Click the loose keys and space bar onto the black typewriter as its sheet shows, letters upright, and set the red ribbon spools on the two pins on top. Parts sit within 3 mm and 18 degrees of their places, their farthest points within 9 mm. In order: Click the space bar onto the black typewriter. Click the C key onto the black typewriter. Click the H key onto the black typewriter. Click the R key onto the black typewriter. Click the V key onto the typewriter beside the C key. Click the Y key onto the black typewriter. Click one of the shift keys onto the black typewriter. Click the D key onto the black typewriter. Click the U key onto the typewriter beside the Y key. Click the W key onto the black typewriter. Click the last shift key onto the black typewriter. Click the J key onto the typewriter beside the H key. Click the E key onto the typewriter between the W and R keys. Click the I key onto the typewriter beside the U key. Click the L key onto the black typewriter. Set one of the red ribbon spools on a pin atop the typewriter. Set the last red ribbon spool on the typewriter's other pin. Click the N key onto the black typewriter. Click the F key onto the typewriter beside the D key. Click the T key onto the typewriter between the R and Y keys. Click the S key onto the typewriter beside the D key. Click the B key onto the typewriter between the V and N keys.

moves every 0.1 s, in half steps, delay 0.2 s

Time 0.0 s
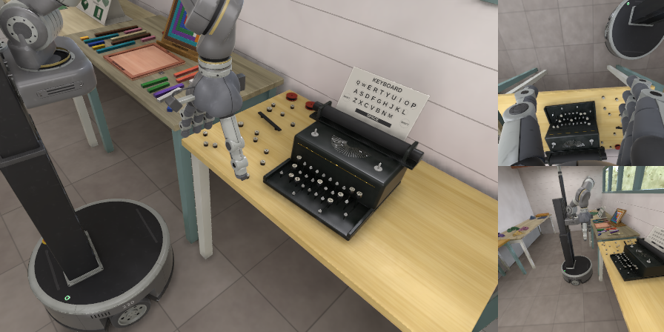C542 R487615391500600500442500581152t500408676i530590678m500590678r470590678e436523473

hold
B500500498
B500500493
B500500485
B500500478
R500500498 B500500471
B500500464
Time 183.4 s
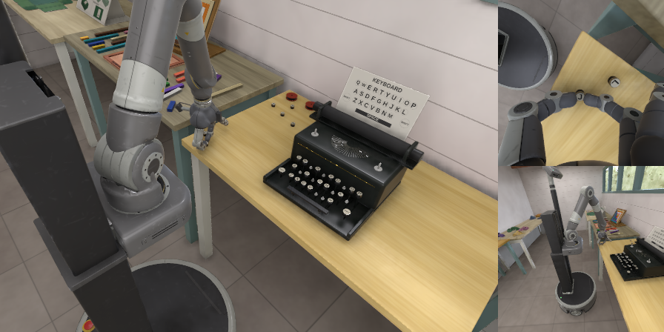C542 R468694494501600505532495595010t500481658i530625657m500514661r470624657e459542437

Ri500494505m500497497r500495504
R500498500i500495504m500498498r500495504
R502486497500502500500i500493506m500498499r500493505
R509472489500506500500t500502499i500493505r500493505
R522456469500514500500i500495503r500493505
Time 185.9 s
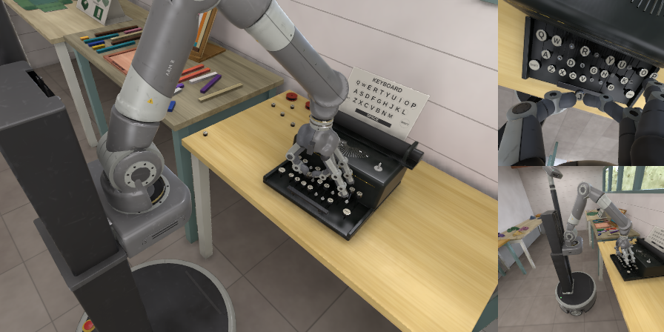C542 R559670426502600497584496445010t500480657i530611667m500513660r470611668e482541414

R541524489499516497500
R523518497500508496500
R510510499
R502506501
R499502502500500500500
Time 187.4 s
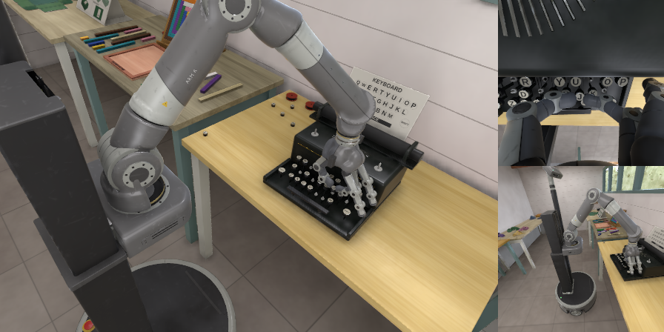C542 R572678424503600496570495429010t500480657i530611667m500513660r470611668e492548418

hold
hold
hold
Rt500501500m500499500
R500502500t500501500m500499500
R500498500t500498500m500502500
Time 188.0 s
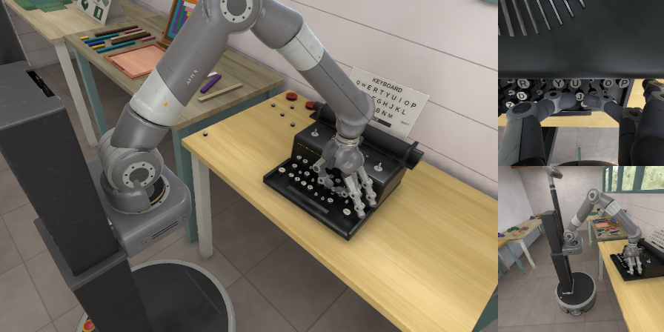C542 R572679424504600496570495429010t500480657i530611667m500513660r470611668e492549418

R500494500t500497500
Rt500498500i500501499m500503500r500501499
Rt500501500i500507495m500503500r500507495
Rt500501500i500510493r500510492
Ri500509493r500510492
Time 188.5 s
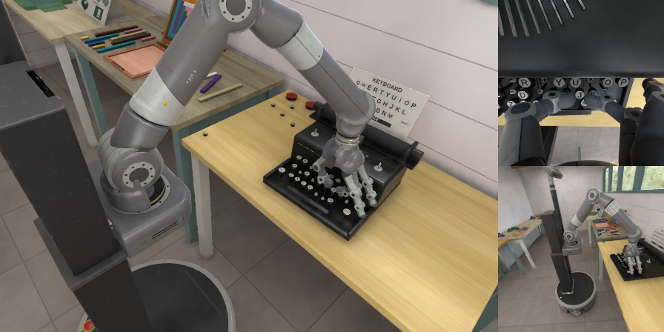C542 R572678424504600496570495429014t500479658i530613666m500516660r470613666e492549418

R500498500501500498500t500505500i500508494m500496500r500508493
R502498501508498493500m500495500
R503498502516496488500t500505500m500495500
R503498502518494485500t500504500m500495500
R503502502517494487500t500503500m500495500r500501500
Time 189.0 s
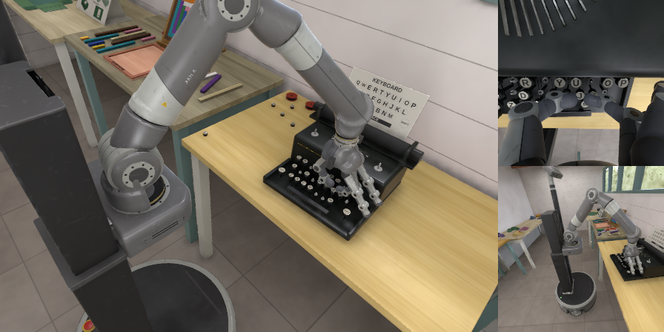C542 R572678424507600500571495429007t500483657i530625657m500514660r470624657e491548416

R502506501511498493500t500503500m500495500
R500510500t500504500
R501512503t500504500
R500514500
R500514500t500499500
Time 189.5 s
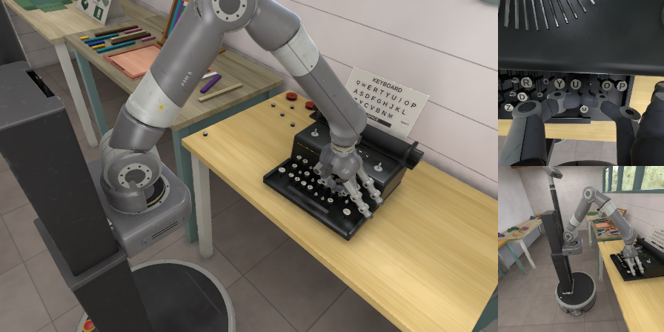C542 R573679425514598510572497431000t500488657i530625657m500508660r470625657e490545410

Ri500497502m500498499r500498502
R499504497i500496504r500496503
R498496499i500494505r500496503
R498494499i500494505r500497502
Ri500496503r500495504
Ri500497502
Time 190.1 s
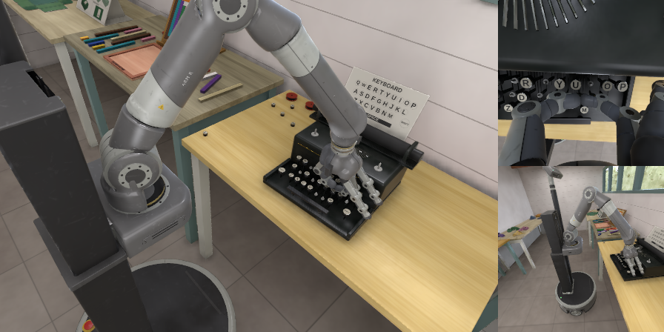C542 R573679425514598510572497431000t500487657i530620661m500508659r470620660e490545410

hold
R499496502i500499501m500499500
R495486504500502500500t500496501i500502499m500504501r500501499
R485476510500506500500t500488503i500506496m500513501r500506495
R461468528499514502500t500484502i500507494m500519500r500508493
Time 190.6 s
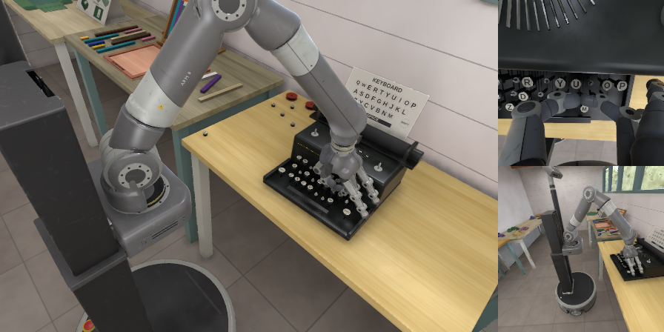C542 R573678425514598510572497431000t500487657i530616664m500508660r470616664e489544410

R438464547498524503500t500486501i500506495m500516500r500507494
R420466567500534504500
R409472577499540506500t500496499i500504496
R407478585499544506500
R412484592499546506500
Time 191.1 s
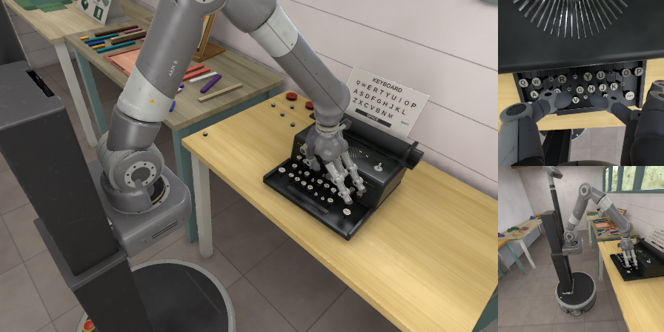C542 R560670435514599508558498419032t500471659i530622659m500527660r470624657e476538413

R422488598499548506500i500504496
R434490605497552505500
R448494613497556505500
R464496618498556503500
R486498621499556502500
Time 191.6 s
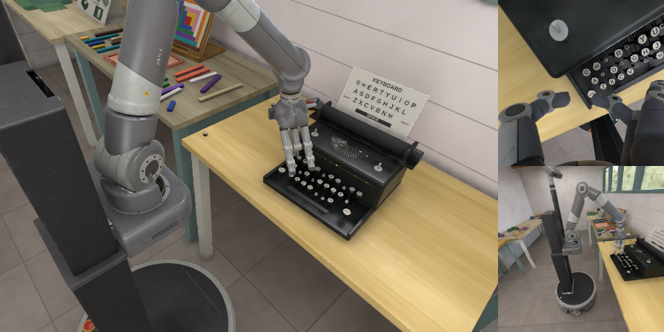C542 R536665464511599500511499401035t500470658i530622660m500528660r470624657e460537426

R505498623499556502500
R521502623497552501500
R535504619497550501500e529576590
R543508610498544499500e537582579
R550510598499538497500
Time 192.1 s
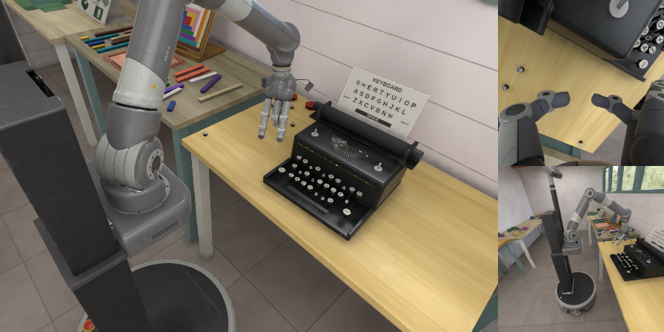C542 R535665494508599492463496407035t500470658i530622660m500528660r470624657e460549447

R547520587499532497500
R546534577499528497500
R546546568502524497500
R538560554502518497500
R529570538501514498500
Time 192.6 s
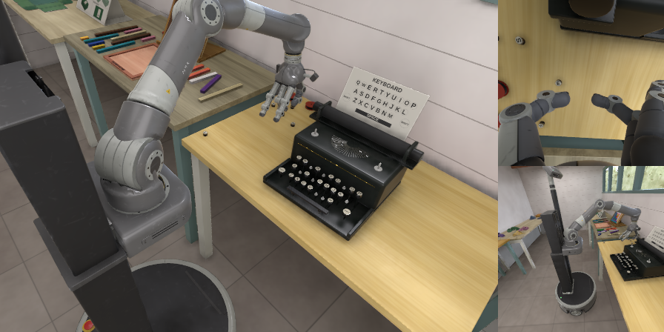C542 R548671523505599486430493429035t500470658i530622660m500528660r470624657e475581469

R520566521501508498500
R512552507
R506530501
R503516499503500499500
R503506499
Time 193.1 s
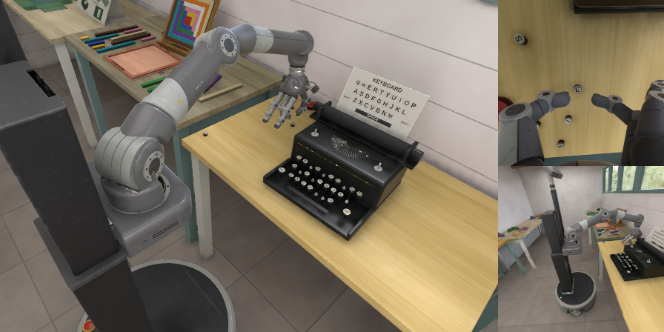C542 R553686530505599485424494436035t500470658i530622660m500528660r470624657e481596472

hold
hold
hold
hold
R501508498t500506500i500503497m500495500
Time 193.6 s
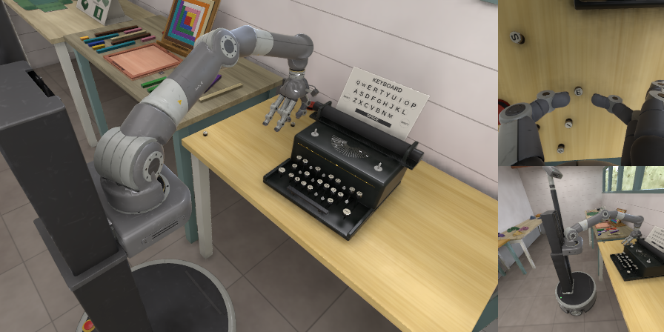C542 R553688530505599486424495435035t500470658i530622660m500528660r470624657e481597472

R503516499
R502522501m500495500
R500522500t500503500m500495500
R500518500t500502500m500495500
R500510500t500503500m500495500
R500504500t500504500m500495500
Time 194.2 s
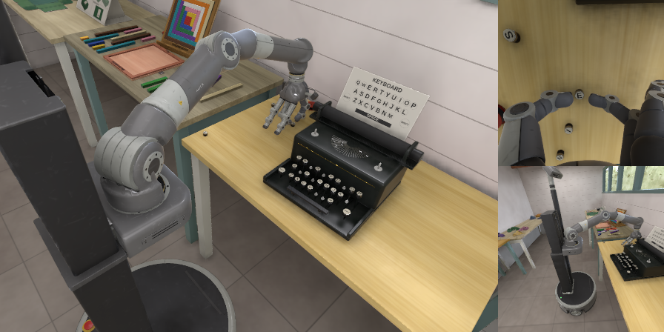C542 R553693530505599486424495435024t500475658i530621660m500522660r470624657e482599473

Rt500504500m500495500
R500500500t500504499m500495500
Rt500504499m500495500
Rt500504500m500495500
Rt500500499m500498499r500500501
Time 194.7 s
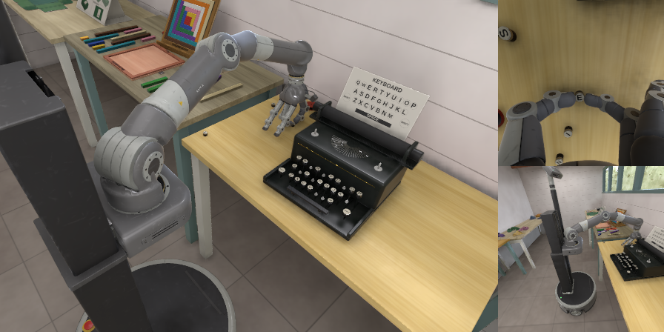C542 R553694530505599486424495435011t500480658i530621660m500514660r470624657e482600473

Rt500500498i500501499m500497497r500496504
Ri500499501r500493506
Rt500503499i500498502m500496498r500493506
Ri500498501m500497499r500494505
R498492499i500498501r500494504
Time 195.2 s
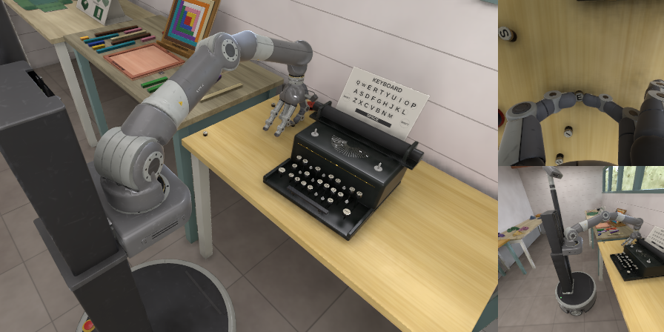C542 R553694530505599486424495435010t500480657i530619662m500513659r470620661e482600473

R496482495
R485462487i500495504m500496498r500497502
R472442472500498500500i500494504r500497502
R457424459500494500500
R444418445499492502500
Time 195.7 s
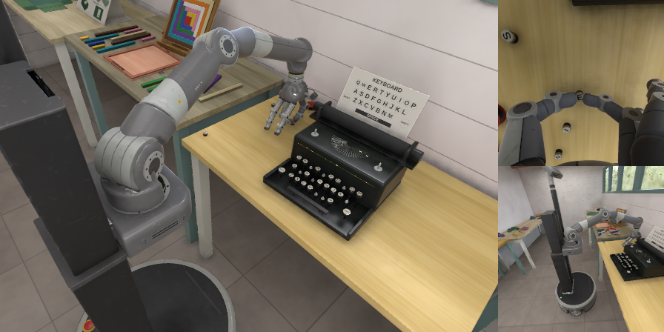C542 R551688528505599486424495435009t500481658i530615665m500513660r470613666e477590472

R438418436501486503500
R437422429501480503500
R438426423499472502500
R443434419498462503500e457402415
R451442414500450504500
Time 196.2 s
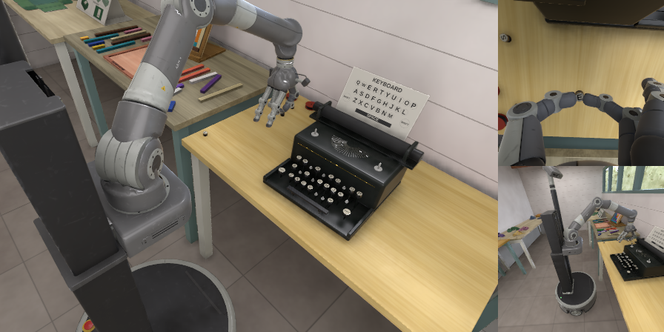C542 R535667512506599489434496425009t500481658i530611668m500513660r470611668e459558458

R464452410501436503500
R478468411499428502500
R495482412499424502500
R513496413500422500500
R530506411499424497500
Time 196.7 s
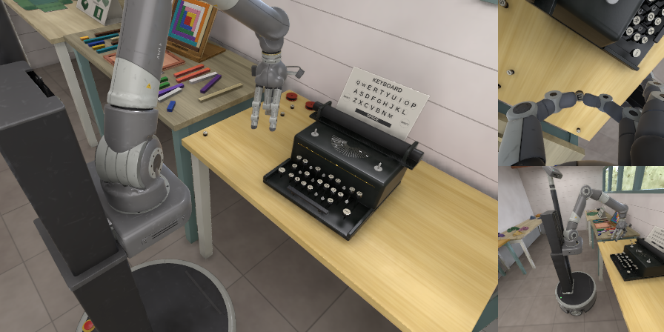C542 R525654488510599495485497401009t500481658i530611667m500513660r470611668e454538430

R547516411498434496500
R562526413498446496500
R573534418499458497500
R580538422499468497500
R577540431499480497500
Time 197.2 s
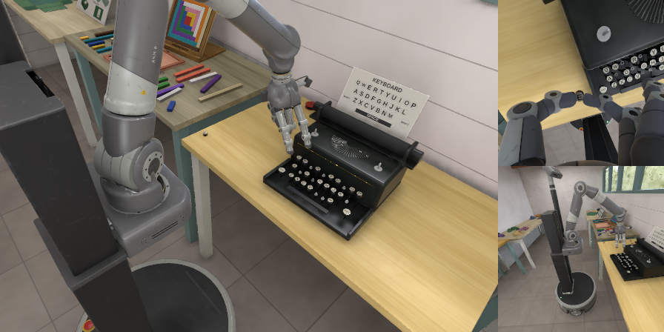C542 R537658464513599502546496411009t500481658i530611667m500513660r470611668e460535419

R567540444498488499500
R552536458
R538532474501498498500
R522526485
R509516492
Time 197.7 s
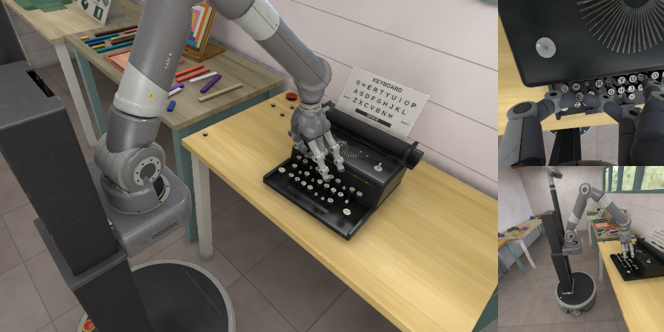C542 R556669448513599504559495419009t500481658i530611667m500513660r470611668e474540421

R502508497
R500502500
hold
hold
hold
